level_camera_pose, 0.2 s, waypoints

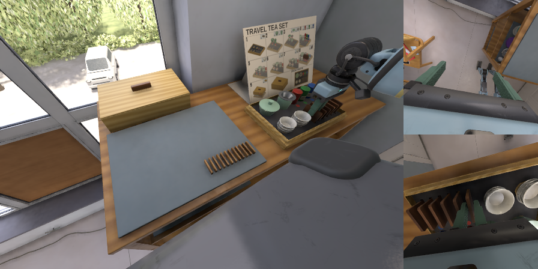R 433 378 425, 1 100 -1, -89 1 -45, 15. L -487 148 7, 0 100 0, 87 0 50, 110. Base. Head -30 51. Camera 440, 0 78 63, 100 0 0
R608595356501600499411501455015 L378537252500600500587500550110 B500500500 E500500

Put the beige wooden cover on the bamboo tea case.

R608590357501600499411501455015
